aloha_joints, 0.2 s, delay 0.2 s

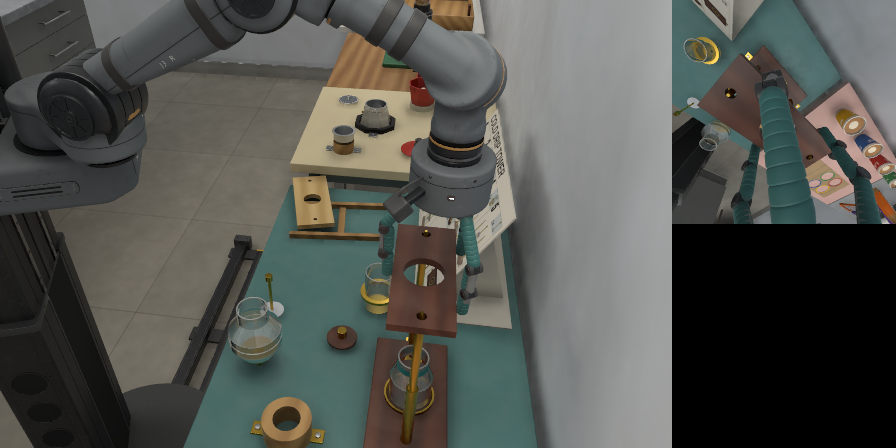R joints 58 -33 50 70 -19 71 -113, 565 -322 1031, 0 1 -100, 93 -36 0, 121. Torso joints 876. Base. Camera 308 -861 1564, 16 78 -60, 98 -21 0
[1.007, -0.582, 0.873, 1.215, -0.337, 1.243, -1.972, 0.95, 0.876, 0.000, 0.000, 0.000]

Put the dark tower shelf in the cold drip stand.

[1.013, -0.589, 0.885, 1.227, -0.326, 1.211, -1.961, 0.87, 0.876, 0.000, 0.000, 0.000]
